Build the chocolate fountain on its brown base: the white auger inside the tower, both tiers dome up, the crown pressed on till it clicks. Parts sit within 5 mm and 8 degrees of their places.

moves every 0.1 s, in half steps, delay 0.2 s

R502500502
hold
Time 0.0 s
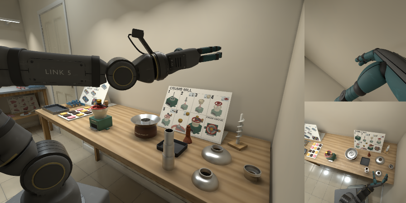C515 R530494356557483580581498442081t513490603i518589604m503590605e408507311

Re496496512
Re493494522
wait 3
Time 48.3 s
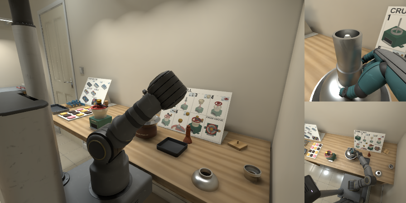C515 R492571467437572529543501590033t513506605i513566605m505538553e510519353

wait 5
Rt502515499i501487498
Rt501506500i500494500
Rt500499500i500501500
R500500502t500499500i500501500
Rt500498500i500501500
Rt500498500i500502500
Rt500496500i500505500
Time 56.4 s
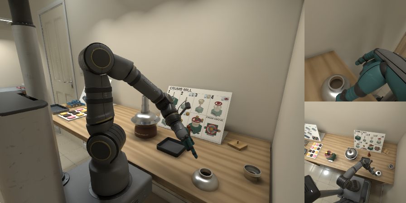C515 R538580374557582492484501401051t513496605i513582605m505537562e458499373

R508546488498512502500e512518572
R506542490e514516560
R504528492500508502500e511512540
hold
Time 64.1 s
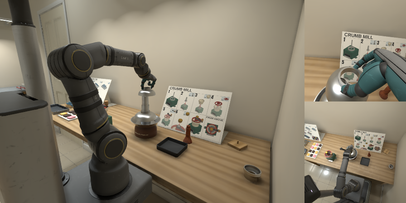C515 R493536463474582551589501545027t513512604i512565605m505538553e447501355

hold
hold
hold
hold
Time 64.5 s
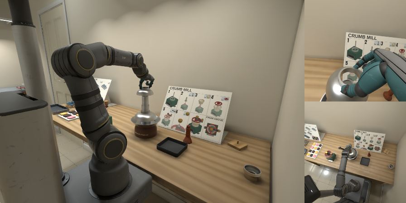C515 R491536466473582551589501546027t513512604i512565605m505538553e447500357

R504500500
Rt500516497
R506502498
R504500498
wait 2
R502516504
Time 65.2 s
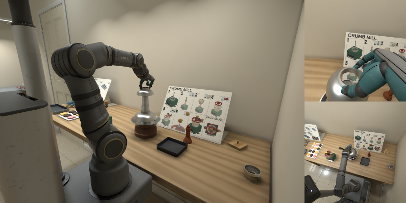C515 R491536466473582551589501546028t512511604i512565605m505538553e448500357

R502532506502500502500
R502544506
R502542504
R502530502
hold
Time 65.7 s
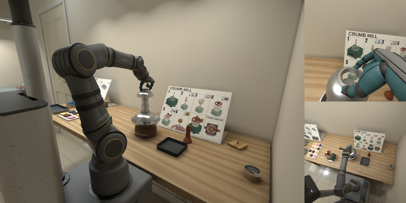C515 R491540466473581551589501546028t512511604i512565605m505538553e448500357

hold
hold
hold
hold
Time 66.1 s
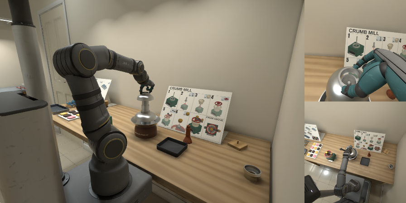C515 R491544466473581552589501546028t512511604i512565605m505538553e448500358

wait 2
R502504498
R502508498
R502512498
R502514500
R502514500
R502514500t502517498
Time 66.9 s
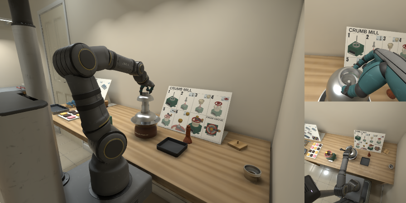C515 R491545466473581552589501546028t512511604i512565605m505538553e448500357

R502514500
R502514500
R502514500
R502514500
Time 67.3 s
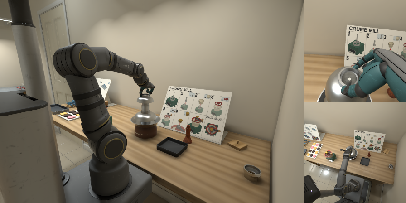C515 R491547466473581552589501546028t512511604i512565605m505538553e449500358

R502514500
R502514500
R502514500
R502516500
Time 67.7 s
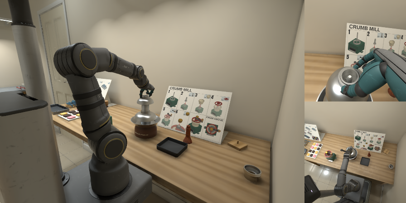C515 R491549466473581552589501546028t512511605i512565605m505538553e449500358

R502514500
R502514500
R502514500
R502514500
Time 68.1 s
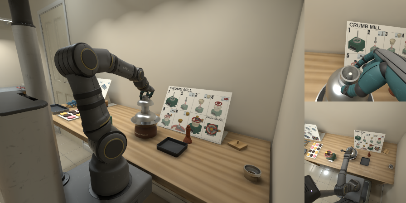C515 R491552466473581552589501546028t512511605i512565605m505538553e449500358

R502514500
R502514500
R502514500
R502514500
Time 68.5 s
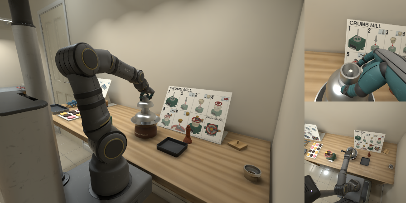C515 R491554466473581552589501546028t512511605i512565605m505538553e450500359

R502514500
R502514500
R502514500
R502514500
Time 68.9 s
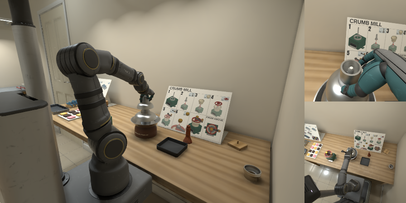C515 R491556466473581552589501546028t512511605i512565605m505538553e450500359

R502510500
hold
hold
hold
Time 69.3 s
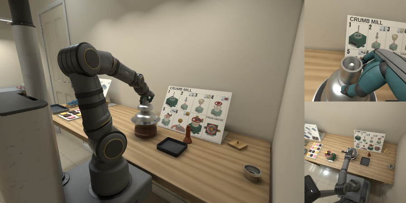C515 R491558466473581552589501546028t512511605i512565605m505538553e450500359

Rt501509499i501491499
Rt499500500i499500500
Rt500499500i500501500
Rt500498500i500502500
Rt500498500i500502500
Rt500497500i500502500
Rt500495500i500506500m500499503
Rt500496500m500499506
Rt500498500m500498506
Rm500500505
